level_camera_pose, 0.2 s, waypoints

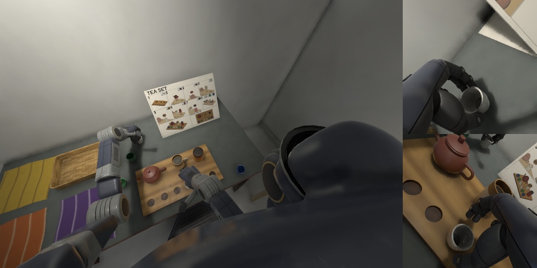R -62 675 168, 0 100 0, -71 0 71, 64, tips 15 7 125, 23 86 126, 7 86 125, -10 40 66, -22 39 59. L -381 685 426, 0 100 0, 8 0 -100, 38, tips 15 -19 124, 24 -72 126, 7 -71 125, -9 -41 57, -21 -40 52. Base. Head -25 56. Camera 740, 0 83 56, 100 0 0
R485669292500600500429500571064t500500500i500500500m500500500r500500500l500500500 L405671356500600500508500400038t500500500i500500500m500500500r500500500l500500500 B500500500 E500500

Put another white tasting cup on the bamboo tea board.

R486662292500600500430500571065i500501500r500500499l500500499 L405663356500600500508500400023t501485497i499508498m500506498r499499499
